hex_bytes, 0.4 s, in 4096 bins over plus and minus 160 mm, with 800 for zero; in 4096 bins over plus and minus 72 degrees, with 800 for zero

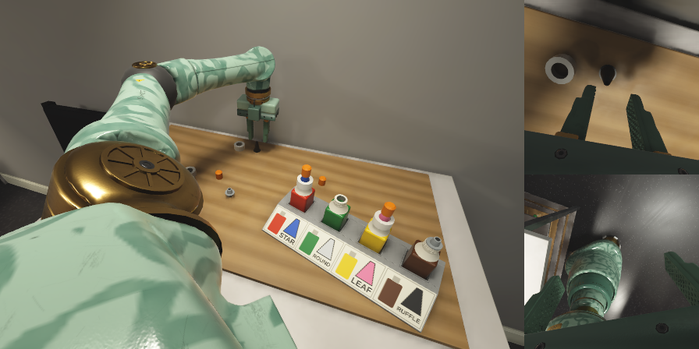R 403 229 -238, 0 100 1, 24 1 -97, 110. L -12 424 646, -1 100 0, 96 0 -28, 35. Base. Head 63 42. Camera 497, 0 67 74, 100 0 0

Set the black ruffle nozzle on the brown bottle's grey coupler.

8008008008008008000008357BB83E8018027F5ADA800800800800800
